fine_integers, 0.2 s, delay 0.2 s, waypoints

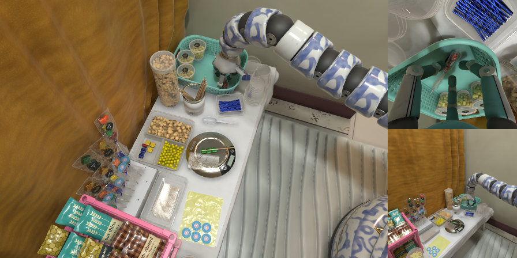R 942 -66 326, 12 -1 -99, 61 79 7, 30, tips 0 -23 147, 20 11 147, -20 11 146. Camera 570 471 1185, 32 -32 -89, -74 -67 -3
94215,-6619,32588,9742,28595,466,3018,0,-2348,14657,1992,1146,14690,-1984,1125,14649

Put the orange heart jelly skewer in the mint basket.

94142,-6570,33523,9738,28601,469,2992,0,-2376,14638,1973,1133,14667,-2009,1124,14660
